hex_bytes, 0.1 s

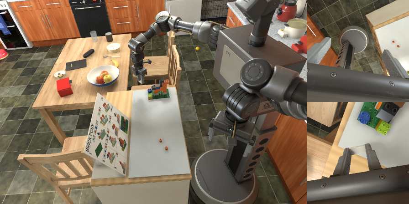R -167 942 1201, -1 100 0, 67 1 -74, 31. L 204 616 409, 0 100 0, -82 0 57, 110. Base. Camera 1078, -6 69 72, 100 8 0

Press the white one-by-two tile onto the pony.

8E08BD78E7FE8078E7FFF800800800800800800000800800800
